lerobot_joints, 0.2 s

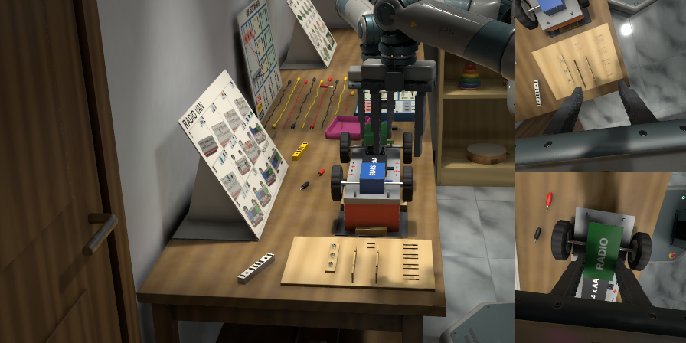R joints 101 19 -94 117 99 -85 17, 471 -13 152, 0 -1 -100, -99 17 0, 53. L joints 119 69 -100 113 107 -102 114, 490 422 266, 0 0 -100, -94 35 0, 65. Torso joints 607. Base. Camera 718 1789 760, 3 -93 -36, -100 -1 -6
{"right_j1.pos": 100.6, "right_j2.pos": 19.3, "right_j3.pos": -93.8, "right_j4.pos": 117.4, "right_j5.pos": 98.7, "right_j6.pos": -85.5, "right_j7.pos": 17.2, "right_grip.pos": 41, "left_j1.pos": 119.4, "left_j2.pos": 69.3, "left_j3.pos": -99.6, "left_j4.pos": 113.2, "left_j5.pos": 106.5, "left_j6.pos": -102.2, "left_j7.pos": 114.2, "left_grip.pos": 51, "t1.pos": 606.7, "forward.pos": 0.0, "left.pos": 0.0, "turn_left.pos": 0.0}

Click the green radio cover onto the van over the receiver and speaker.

{"right_j1.pos": 99.4, "right_j2.pos": 19.3, "right_j3.pos": -94.7, "right_j4.pos": 117.9, "right_j5.pos": 96.9, "right_j6.pos": -84.8, "right_j7.pos": 17.6, "right_grip.pos": 34, "left_j1.pos": 119.4, "left_j2.pos": 69.4, "left_j3.pos": -99.6, "left_j4.pos": 113.2, "left_j5.pos": 106.6, "left_j6.pos": -102.2, "left_j7.pos": 114.3, "left_grip.pos": 51, "t1.pos": 606.8, "forward.pos": 0.1, "left.pos": 0.1, "turn_left.pos": 0.0}
